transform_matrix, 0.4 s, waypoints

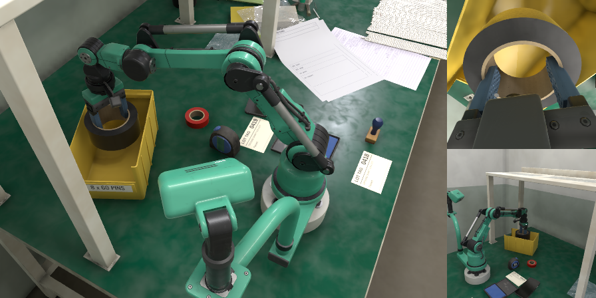R 418 71 132, 0 0 -100, -28 -96 0, 55. Camera -95 508 766, 31 -57 -76, -88 -48 0
matrix: 0.961 -0.278 -0.003 0.418 -0.278 -0.961 0.004 0.071 -0.004 -0.003 -1.000 0.132; gripper: 0.055

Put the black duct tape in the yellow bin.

matrix: 0.971 -0.238 0.000 0.434 -0.238 -0.971 -0.003 0.041 0.001 0.003 -1.000 0.068; gripper: 0.057
